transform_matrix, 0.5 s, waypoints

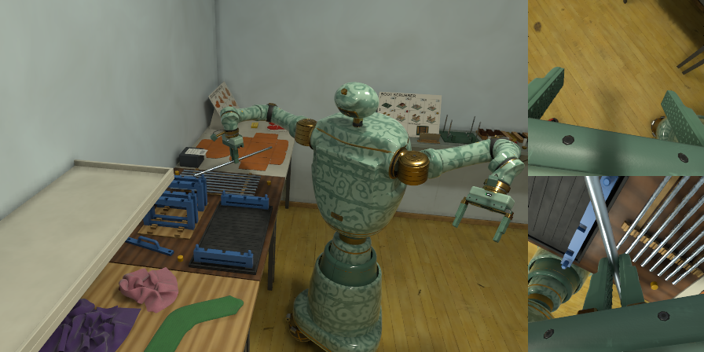R 263 -507 226, -7 8 -99, -16 -98 -7, 10. L 243 526 343, 63 0 -78, -18 -97 -15, 110. Base. Camera 1374 756 1004, -64 -62 -46, -70 71 2
right matrix: 0.985 -0.158 -0.066 0.263 -0.152 -0.985 0.082 -0.507 -0.078 -0.071 -0.994 0.226; gripper: 0.010
left matrix: 0.754 -0.180 0.631 0.243 -0.234 -0.972 0.002 0.526 0.613 -0.149 -0.775 0.343; gripper: 0.110
base: 0.000 0.000 0.000

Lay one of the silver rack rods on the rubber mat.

right matrix: 0.949 0.300 -0.096 0.348 0.312 -0.940 0.137 -0.353 -0.050 -0.160 -0.986 0.157; gripper: 0.000
left matrix: 0.754 -0.180 0.631 0.243 -0.234 -0.972 0.002 0.526 0.614 -0.149 -0.776 0.343
